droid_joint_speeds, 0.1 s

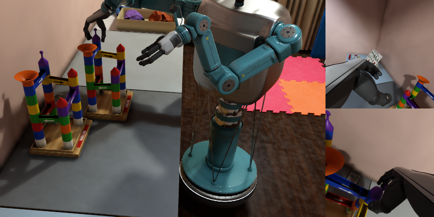R joints 100 72 -72 108 58 -110 92, 489 -467 1055, 3 3 -100, 40 -92 -1, 52, tips 15 13 124, 22 80 125, 4 80 125. L joints 62 -24 -18 101 -15 -91 73, 620 -36 1164, 50 -68 -55, -82 -56 -5, 56, tips 15 -11 124, 21 -82 125, 4 -82 125. Torso joints 256. Base. Camera 1356 695 1663, -63 -54 -57, -67 74 4

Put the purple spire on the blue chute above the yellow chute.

[0.00, 0.00, 0.00, 0.00, 0.00, 0.00, 0.00, 0.40, 0.000, 0.000, 0.000, 0.000, 0.000, 0.000, 0.000, 0.000, 0.000, 0.00, 0.00, 0.00, 0.00, 0.00, 0.00, 0.00, 0.42, 0.000, 0.000, 0.000, 0.000, 0.000, 0.000, 0.000, 0.000, 0.000, 0.000, 0.000, 0.000, 0.00]
